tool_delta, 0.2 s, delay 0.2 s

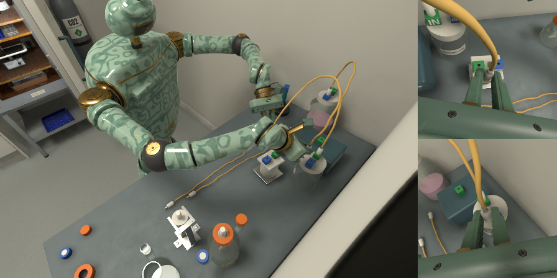R 280 535 429, 76 61 23, 28 0 -96, 14. L 196 567 551, 16 71 -69, -97 -2 -25, 14. Base. Camera 772, -5 74 67, 100 6 0

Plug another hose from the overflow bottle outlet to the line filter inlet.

R498506537499503500486 L512500544503501499486 B500500500
